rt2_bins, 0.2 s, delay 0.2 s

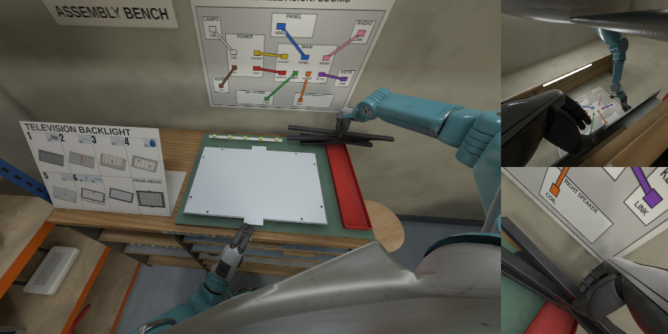R 541 -566 105, 0 0 -100, 89 -46 0, 14, tips 16 33 124, 21 62 125, 4 61 126. L 297 -87 53, 63 -73 -26, -17 20 -97, 20, tips 15 -29 124, 21 -64 125, 4 -64 125. Base. Head -20 52. Camera 113 -26 620, 58 -21 -79, -34 -94 0

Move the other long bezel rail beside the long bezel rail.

0 127 128 125 130 127 130 255 128 128 128 128 128 128 128 128 128 128 128 128 128 128 128 201 128 128 128 128 128 128 128 128 128 128 128 128 128 128
